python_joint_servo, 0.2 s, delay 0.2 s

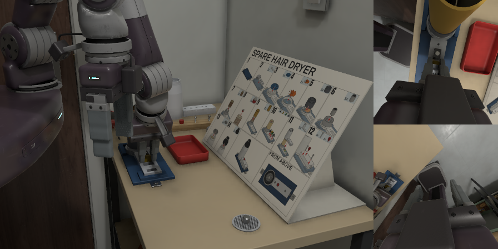R joints 1 -12 26 122 0 44 14, 316 -193 202, 1 0 -100, -25 -97 0, 71. L joints -30 26 33 99 -24 40 158, 342 91 39, -11 36 -92, 96 29 0, 18. Torso joints 650. Base. Camera 411 -738 429, 3 93 -35, 100 -3 0
right.servo_j([0.012, -0.205, 0.445, 2.125, -0.002, 0.770, 0.247])
right.gripper.move(0.071)
left.servo_j([-0.528, 0.461, 0.580, 1.735, -0.413, 0.701, 2.755])
left.gripper.move(0.018)
torso.move(0.650)
base.move(0.000, 0.000, 0.000)

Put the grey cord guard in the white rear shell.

left.servo_j([-0.529, 0.447, 0.575, 1.743, -0.408, 0.711, 2.748])
left.gripper.move(0.028)
